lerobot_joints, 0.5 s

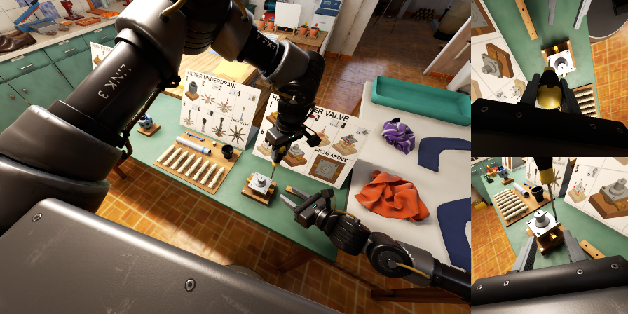R joints 43 45 -92 123 11 -31 -131, 449 -65 132, 55 72 -43, 79 -61 0, 46. L joints 114 -6 -127 88 -51 25 -128, 526 5 238, 0 0 -100, -74 68 0, 33. Torso joints 816. Base. Camera 122 24 705, 58 20 -79, 32 -95 0
{"right_j1.pos": 43.0, "right_j2.pos": 45.4, "right_j3.pos": -92.4, "right_j4.pos": 122.9, "right_j5.pos": 10.5, "right_j6.pos": -31.0, "right_j7.pos": -131.0, "right_grip.pos": 42, "left_j1.pos": 113.7, "left_j2.pos": -5.9, "left_j3.pos": -126.6, "left_j4.pos": 88.1, "left_j5.pos": -51.4, "left_j6.pos": 24.7, "left_j7.pos": -127.7, "left_grip.pos": 30, "t1.pos": 816.3, "forward.pos": 0.0, "left.pos": 0.0, "turn_left.pos": 0.0}

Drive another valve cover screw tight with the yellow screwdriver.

{"right_j1.pos": 42.9, "right_j2.pos": 45.4, "right_j3.pos": -92.4, "right_j4.pos": 122.9, "right_j5.pos": 10.6, "right_j6.pos": -31.0, "right_j7.pos": -131.1, "right_grip.pos": 42, "left_j1.pos": 107.3, "left_j2.pos": -2.7, "left_j3.pos": -115.4, "left_j4.pos": 84.6, "left_j5.pos": -65.2, "left_j6.pos": 19.6, "left_j7.pos": -68.0, "left_grip.pos": 0, "t1.pos": 816.4, "forward.pos": 0.0, "left.pos": 0.0, "turn_left.pos": 0.0}
